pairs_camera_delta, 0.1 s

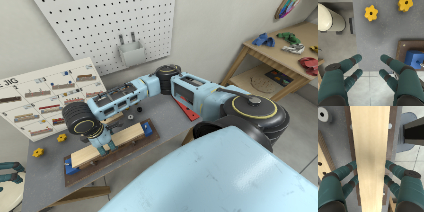R -212 157 485, 0 57 82, 47 73 -50, 50, tips 19 -33 131, 19 33 131, -19 33 131, -19 -33 131. L -507 248 381, 0 56 83, 89 -38 26, 38, tips 19 27 131, 19 -27 131, -19 -27 131, -19 27 131. Base. Camera 578, 0 -57 -82

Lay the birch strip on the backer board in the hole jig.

R: position x=-1 y=+3 z=+1 rotation rx=-1.0 ry=-0.3 rz=+0.2 grip=-15 thumb thumb_x=+0 thumb_y=+17 thumb_z=-4 index index_x=+0 index_y=-27 index_z=-7 middle middle_x=+0 middle_y=-27 middle_z=-7 ring ring_x=+0 ring_y=+27 ring_z=-8 | L: position x=+0 y=+0 z=+0 grip=-1 thumb thumb_x=+0 thumb_y=+0 thumb_z=+0 index index_x=+0 index_y=+0 index_z=+0 middle middle_x=+0 middle_y=+0 middle_z=+0 ring ring_x=+0 ring_y=+0 ring_z=+0 | base forward=+0 left=+0 turn_left=+0.0
